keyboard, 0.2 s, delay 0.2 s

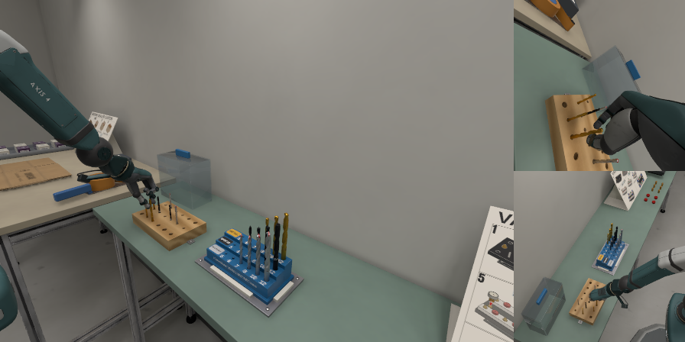R -329 356 703, 27 96 3, 17 -8 98, 5, tips 15 32 124, 16 61 125, 6 43 74. Base. Camera 460, 1 33 94, 100 -2 0

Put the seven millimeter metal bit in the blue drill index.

> x5 thumb 0 2 0 index 1 -3 0
